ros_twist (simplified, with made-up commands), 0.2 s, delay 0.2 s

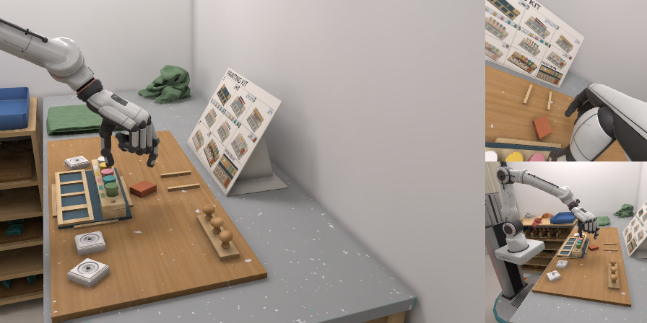R 624 114 925, 2 0 -100, 99 -14 1, 56, tips 22 10 177, 22 115 178, 9 62 106, -14 57 94, -30 55 85. Base. Camera 733 -1030 1416, 14 91 -40, 99 -14 4

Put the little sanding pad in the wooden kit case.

twist: {linear: {x: 0.023, y: 0.034, z: -0.024}, angular: {x: 0.02, y: 0.01, z: -0.44}}
gripper: {position: 0.039}
thumb: {thumb_x: 0.000, thumb_y: 0.025, thumb_z: 0.000}
index: {index_x: 0.000, index_y: -0.017, index_z: 0.000}
middle: {middle_x: 0.000, middle_y: 0.000, middle_z: 0.000}
ring: {ring_x: 0.000, ring_y: 0.000, ring_z: 0.000}
little: {little_x: 0.000, little_y: 0.000, little_z: 0.000}
cmd_vel: {linear: {x: 0.000, y: 0.000}, angular: {z: 0.00}}
